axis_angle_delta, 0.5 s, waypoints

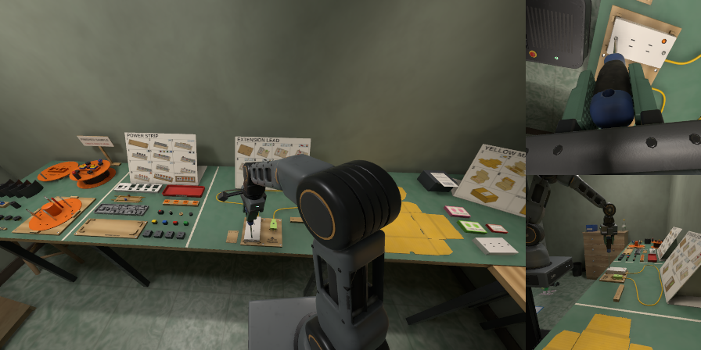R 429 187 207, -6 16 -99, 94 35 -1, 31. Base. Camera 24 162 745, 75 -4 -66, -6 -100 0

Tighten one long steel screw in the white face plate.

position: 0.0 0.0 0.0; rotation: 0.00 0.00 1.00 66.9; gripper: 2.2
base: 0.0 0.0 0.0
